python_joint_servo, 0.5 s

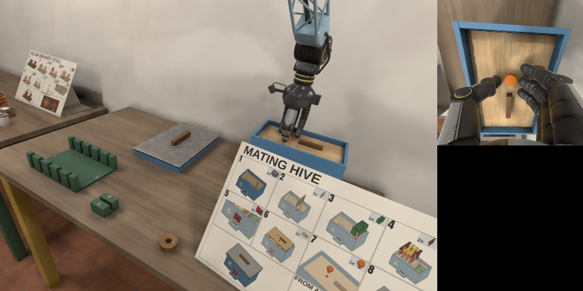R joints 64 87 28 53 -38 47 -12, 594 -668 184, 2 0 -100, 92 -39 2, 33, tips 0 -29 176, 30 28 178, 0 27 178, -30 28 178. Torso joints 893. Base. Camera -165 -458 514, 87 3 -49, 10 -99 11
arm.servo_j([1.109, 1.512, 0.480, 0.918, -0.658, 0.823, -0.204])
arm.gripper.move(0.033)
arm.move_thumb(0.000, -0.029, 0.176)
arm.move_index(0.030, 0.028, 0.178)
arm.move_middle(0.000, 0.027, 0.178)
arm.move_ring(-0.030, 0.028, 0.178)
torso.move(0.893)
base.move(0.000, 0.000, 0.000)

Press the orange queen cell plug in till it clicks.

arm.servo_j([1.109, 1.513, 0.480, 0.916, -0.658, 0.823, -0.205])
arm.gripper.move(0.007)
arm.move_thumb(0.000, -0.011, 0.172)
arm.move_middle(0.000, 0.007, 0.175)
